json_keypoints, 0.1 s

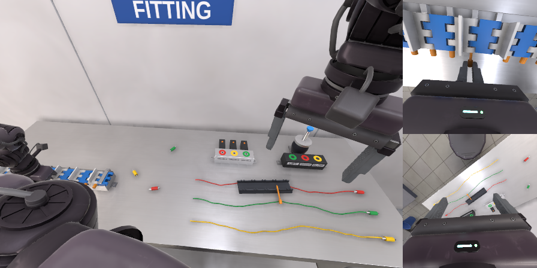R 374 9 444, 0 0 -100, 0 100 0, 110. L 72 726 54, 0 -1 -100, 50 -87 1, 10. Base. Camera 121 51 671, 60 41 -69, 57 -82 0
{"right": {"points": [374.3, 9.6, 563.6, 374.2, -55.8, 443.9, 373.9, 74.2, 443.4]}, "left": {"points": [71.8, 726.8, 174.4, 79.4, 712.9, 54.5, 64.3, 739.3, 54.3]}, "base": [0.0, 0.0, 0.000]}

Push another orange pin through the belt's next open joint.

{"right": {"points": [374.2, 9.6, 563.7, 374.1, -55.8, 443.9, 373.8, 74.2, 443.5]}, "left": {"points": [76.0, 730.2, 174.4, 81.2, 720.7, 54.5, 71.1, 738.4, 54.4]}}
